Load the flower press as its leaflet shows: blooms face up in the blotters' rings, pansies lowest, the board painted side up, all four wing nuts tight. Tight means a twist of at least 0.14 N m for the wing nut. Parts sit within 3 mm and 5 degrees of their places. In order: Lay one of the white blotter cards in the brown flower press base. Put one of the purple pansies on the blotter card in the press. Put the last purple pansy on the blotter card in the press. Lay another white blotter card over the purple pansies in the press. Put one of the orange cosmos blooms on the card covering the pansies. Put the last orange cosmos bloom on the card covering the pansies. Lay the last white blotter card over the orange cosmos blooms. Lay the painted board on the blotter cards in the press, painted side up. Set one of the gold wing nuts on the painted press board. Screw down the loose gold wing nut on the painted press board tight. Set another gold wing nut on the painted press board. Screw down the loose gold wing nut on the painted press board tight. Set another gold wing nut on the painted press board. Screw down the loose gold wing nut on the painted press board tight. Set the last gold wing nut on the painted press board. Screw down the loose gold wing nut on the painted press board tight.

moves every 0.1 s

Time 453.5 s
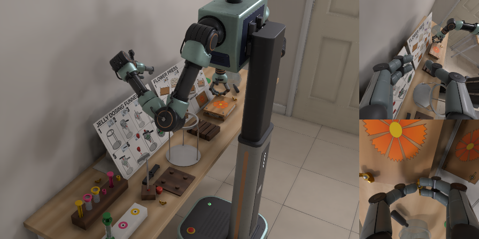C534 R562798751501600500407500537003t500488629i512507631m488508631e627708719 L465714654535559573593466484025t500522645i512480646m488479646e496715561

R501500499500555501500
R500499499500555500500
R500500499500556500500
R500500499501554500500
R500500499501555500500
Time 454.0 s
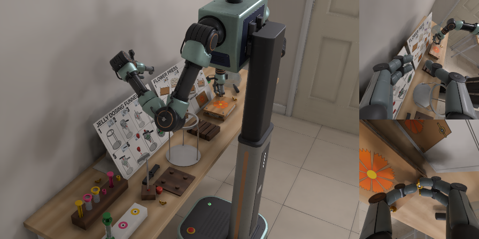C534 R562798750501600500481500598003t500488629i512507631m488508631e627708719 L465714654535559573593466484025t500522645i512480646m488479646e496715561

R500500499500555501500
R500500499500555501500
R500499499500556500500
R500499499500555500500
R500500499501555500500
